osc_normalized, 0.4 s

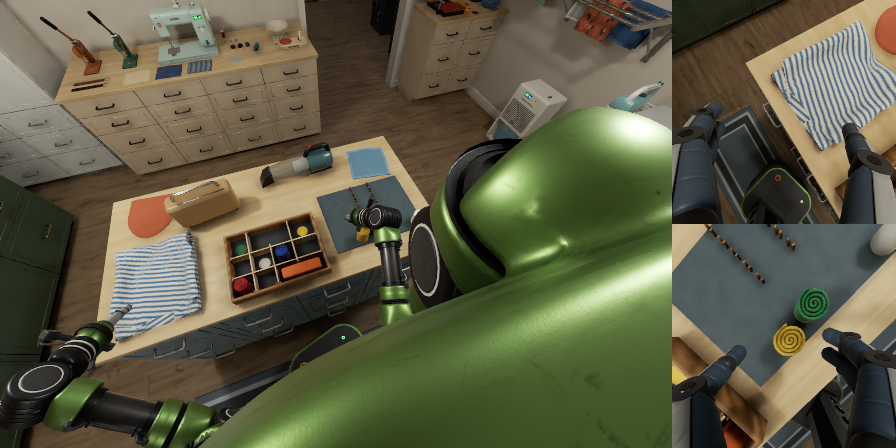R 404 -380 131, 20 -29 -94, -83 -56 0, 84, tips 0 -51 145, 12 50 147, -12 50 147. L 466 433 245, 40 32 -86, 63 -77 1, 126, tips 0 75 145, 12 -74 147, -12 -74 147. Base. Head -34 60. Camera 89 -39 933, 41 -28 -87, -56 -83 0

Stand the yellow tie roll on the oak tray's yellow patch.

[-0.003, -0.015, -0.062, -0.006, -0.002, -0.013, -0.34, 0.000, 0.000, 0.000, 0.000, 0.000, 0.000, 0.000, 0.000, 0.000, 0.000, 0.000, 0.000, 0.000, 0.000, 0.000, -1.00, 0.000, 0.000, 0.000, 0.000, 0.000, 0.000, 0.000, 0.000, 0.000, 0.000, 0.000, 0.000, 0.000, 0.000]
